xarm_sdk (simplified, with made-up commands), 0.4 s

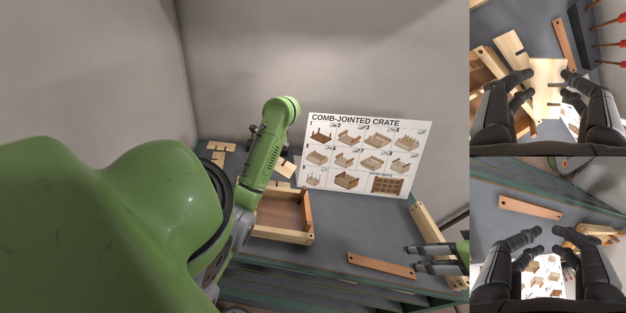R 541 -46 146, -14 46 -87, -89 33 32, 15, tips 18 -16 145, 18 14 145, -18 14 145, -18 -14 145. L 470 418 156, 22 24 -94, 91 30 29, 42, tips 18 27 146, 18 -30 146, -18 -30 146, -18 30 146. Base. Head 56 44. Camera 79 69 648, 40 60 -69, 83 -56 0
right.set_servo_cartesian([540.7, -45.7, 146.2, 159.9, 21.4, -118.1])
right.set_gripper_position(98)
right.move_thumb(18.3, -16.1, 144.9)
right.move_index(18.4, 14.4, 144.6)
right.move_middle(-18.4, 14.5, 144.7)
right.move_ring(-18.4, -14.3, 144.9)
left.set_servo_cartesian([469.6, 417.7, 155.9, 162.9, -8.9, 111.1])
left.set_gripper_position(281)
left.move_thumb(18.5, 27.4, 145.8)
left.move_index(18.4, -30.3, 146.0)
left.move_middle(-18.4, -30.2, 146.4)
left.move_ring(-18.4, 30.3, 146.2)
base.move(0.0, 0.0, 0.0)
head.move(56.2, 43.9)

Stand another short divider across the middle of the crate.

right.set_servo_cartesian([520.5, -47.3, 147.7, 155.4, 25.0, -119.4])
right.set_gripper_position(149)
right.move_thumb(18.3, -19.3, 146.0)
right.move_index(18.4, 19.1, 146.2)
right.move_middle(-18.4, 19.0, 146.3)
right.move_ring(-18.4, -18.9, 146.4)
left.set_servo_cartesian([496.3, 335.2, 190.5, 153.3, -13.3, 98.3])
left.set_gripper_position(182)
left.move_thumb(18.5, 5.7, 138.2)
left.move_index(18.4, 3.1, 133.4)
left.move_middle(-18.4, 4.5, 132.8)
left.move_ring(-18.4, -3.7, 133.2)
base.move(0.1, 0.0, 0.0)
